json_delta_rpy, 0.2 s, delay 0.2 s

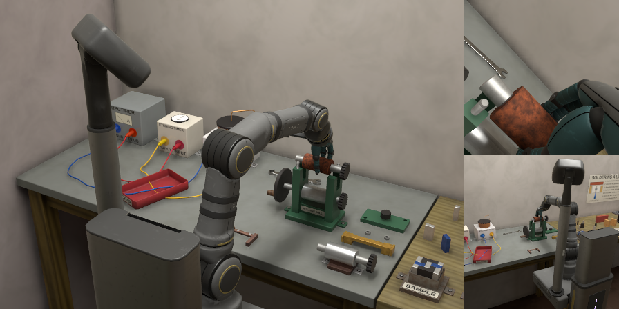R 532 -44 163, 0 0 -100, 100 0 0, 31, tips 13 17 105, 18 60 106, 4 60 106. Base. Camera -874 -621 961, 76 46 -45, 51 -86 -1

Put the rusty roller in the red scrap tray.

{"arm": {"position": {"x": -3.3, "y": 16.8, "z": 17.0}, "rotation": {"roll": 0.0, "pitch": 0.1, "yaw": 1.8}, "grip": 0.20}}
